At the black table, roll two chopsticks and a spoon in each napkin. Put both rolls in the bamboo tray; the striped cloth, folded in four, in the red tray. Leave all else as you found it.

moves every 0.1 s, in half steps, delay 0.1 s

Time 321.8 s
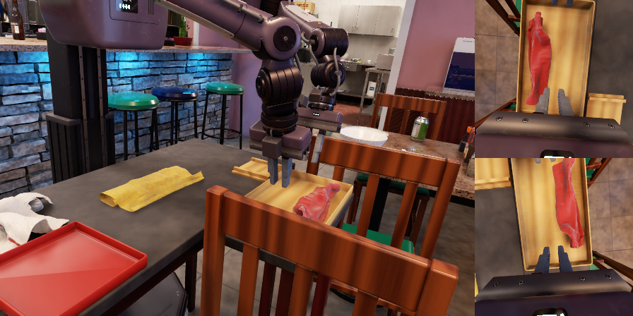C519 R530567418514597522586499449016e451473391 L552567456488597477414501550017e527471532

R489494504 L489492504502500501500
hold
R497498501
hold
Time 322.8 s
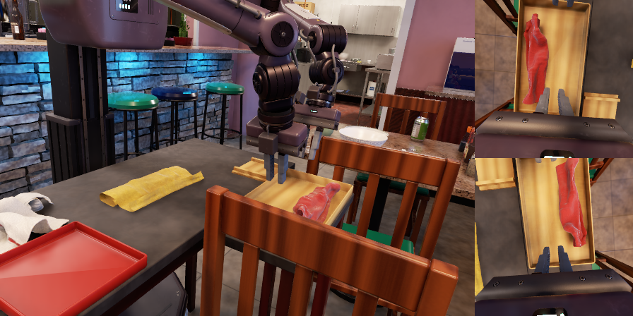C519 R528566418513597522586500449016e450472390 L551566456487597478414500550017e527470533

hold
R490498502500500500540 L492498503500500500540
R481498502500500500540 L483498503500500500540
R462498504500500500540 L463498506500500500540
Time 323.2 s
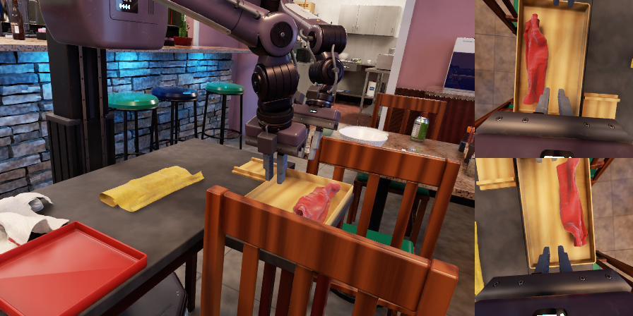C519 R527566418513597522586500449016e450472389 L550566456487597478414500550017e527470533

R444498506500500500540 L445500508500500500540
R428498509500500500540 L429500512498500499540
R421498510501498498540 L422498513498500499540
R420498512500498500529 L420498514
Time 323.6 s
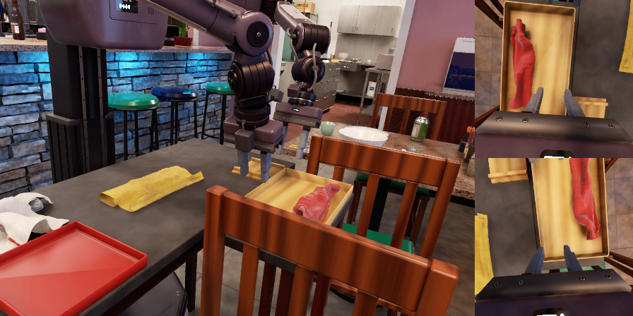C519 R515566420513597522586500449046e442471382 L538566458487597478414500550049e527471540

R420498512 L420498512
R421498510502500501500 L423500511
R421498510 L424500514
R421500510 L422500513
